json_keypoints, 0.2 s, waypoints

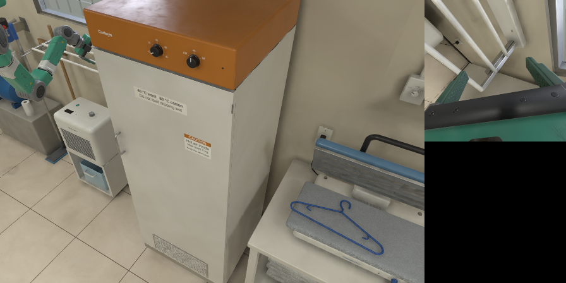R 580 116 348, 64 -23 -74, 67 -30 67, 110. Base. Camera -565 -1276 1232, 64 36 -68, 50 -87 0
{"arm": {"points": [503.8, 142.9, 436.1, 536.5, 135.5, 303.8, 624.1, 96.2, 391.5]}, "base": [0.0, 0.0, 0.000]}

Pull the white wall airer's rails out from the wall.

{"arm": {"points": [417.0, 221.7, 395.1, 448.5, 224.8, 262.3, 545.4, 224.2, 349.0]}}
